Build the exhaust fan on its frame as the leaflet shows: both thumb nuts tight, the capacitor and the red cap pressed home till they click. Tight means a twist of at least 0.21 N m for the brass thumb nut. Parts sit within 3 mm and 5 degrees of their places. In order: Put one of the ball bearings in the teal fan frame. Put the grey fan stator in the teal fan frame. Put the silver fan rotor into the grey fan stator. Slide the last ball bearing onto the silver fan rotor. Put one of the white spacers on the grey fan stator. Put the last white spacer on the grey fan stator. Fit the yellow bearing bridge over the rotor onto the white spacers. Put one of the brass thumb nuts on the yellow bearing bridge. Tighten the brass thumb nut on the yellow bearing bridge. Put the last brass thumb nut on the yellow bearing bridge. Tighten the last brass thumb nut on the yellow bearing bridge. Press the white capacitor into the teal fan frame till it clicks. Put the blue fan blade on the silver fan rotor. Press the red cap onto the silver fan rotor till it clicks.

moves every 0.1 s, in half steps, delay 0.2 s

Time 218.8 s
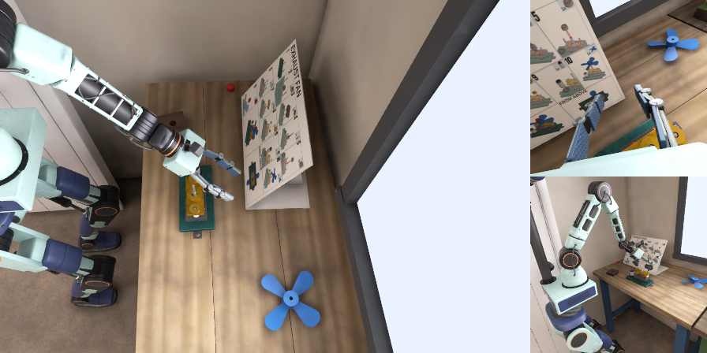C562 R498734363572567483477500403066e404611361

R554512407499504496500
R554514405499504494500
R554514405
R552514405499502496500
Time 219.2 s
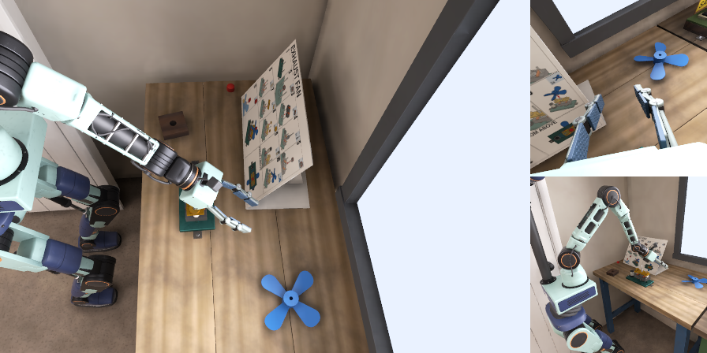C562 R510737342574565481475500403066e410617349

R550516406499504494500e515546434
R550518406499504494500
R546518409499504496500
R542514418499502496500
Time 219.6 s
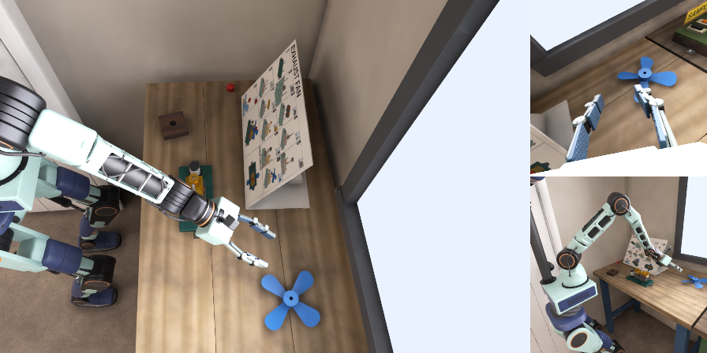C562 R521741320575562479473500404066e414626336

R535512431499502496500
R527512443499502496500
R519508463
R511504475500502498500
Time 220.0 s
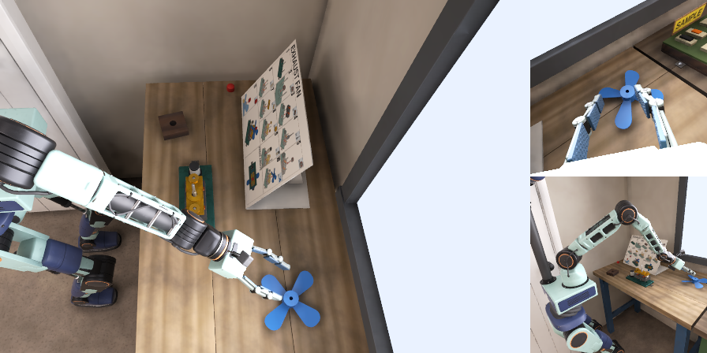C562 R530744301576560477471500404066e416638323

R504502489
hold
hold
hold
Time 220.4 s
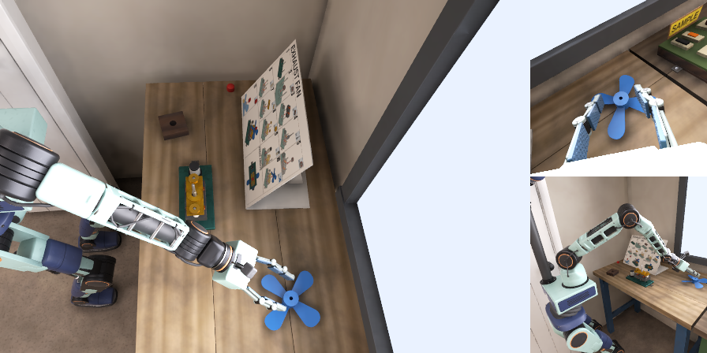C562 R531745298577560476471500404066e417640322

hold
R506508501500500500494
R514518497
R520530496500498500500
R520536496
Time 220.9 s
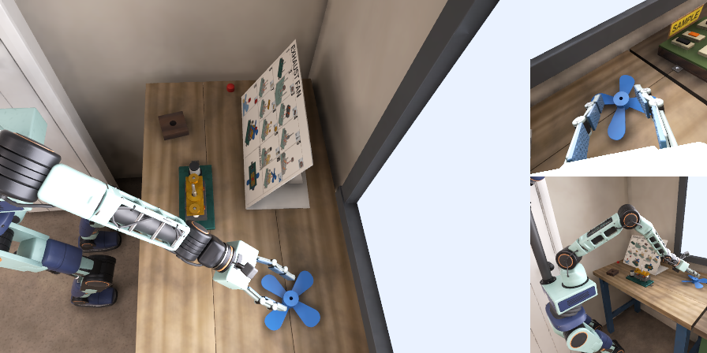C562 R532746298577560476471500404063e417641322

R518534496
R512528498
R506522499
R504514499
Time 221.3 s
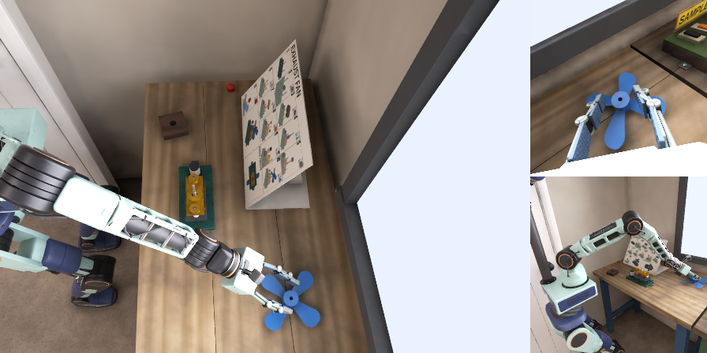C562 R536753297577560477471500404060e421649320

R502506500
hold
hold
R500500500500498500463
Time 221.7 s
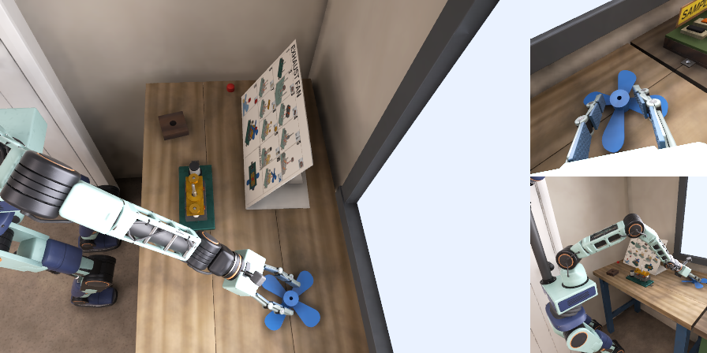C562 R537756296577560477471500404060e422652319

hold
R500500500500500500500
hold
hold
hold
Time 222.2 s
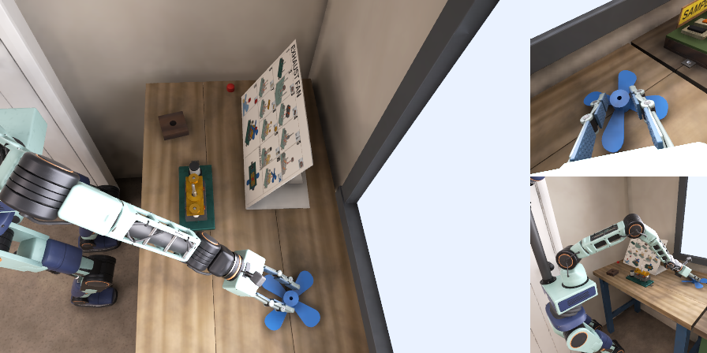C562 R537756297577560477472500404040e421652319

hold
hold
hold
hold
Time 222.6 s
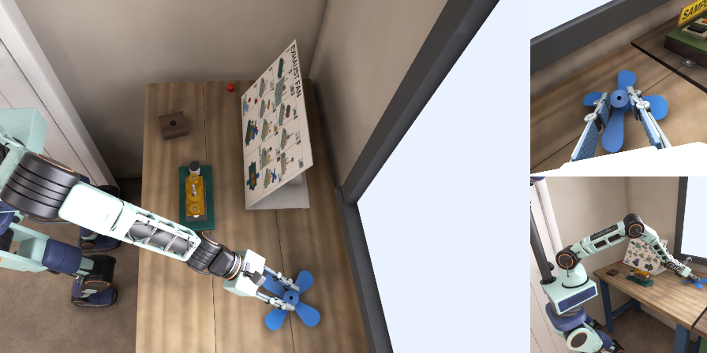C562 R537756297577560477472500404035e421652319

R500484500
R497468505
R480454521500494500500
R463448538500486500500e461446490
R448444552500480500500e445440481
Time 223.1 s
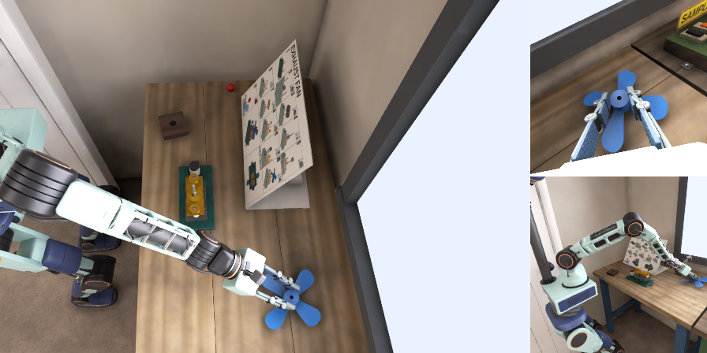C562 R537753297577560477472500404035e421649320

R438446566502476500500e435442475
R434446573502474500500e431446474
R435446571500476500500e430450478
R436446573500476500500e429452482
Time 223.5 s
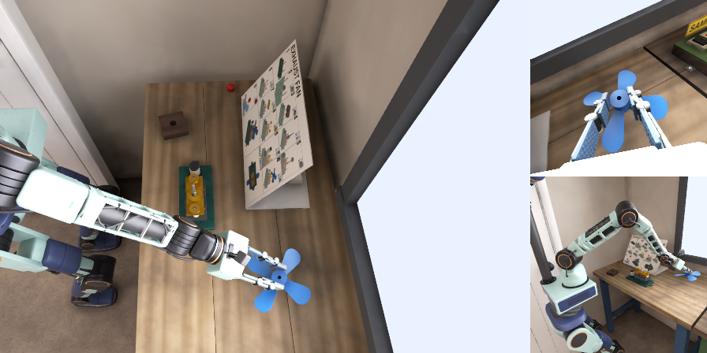C562 R526741308579559488485500401035e409636317

R436446573502476500500e430456488
R436446573502476502500e430458490
R436446573500476502500e429464491
R436450573500476500500e430470490
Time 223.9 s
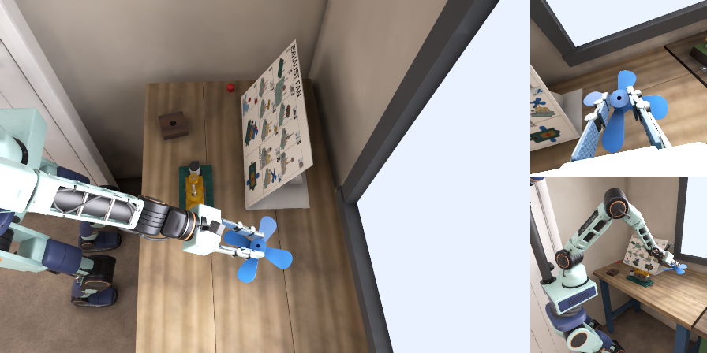C562 R510728326580560503504500400035e391623314

R432454576502474500500e428478489
R430464576502472500500e433488481
R426472577500472500500
R428482576502474498500
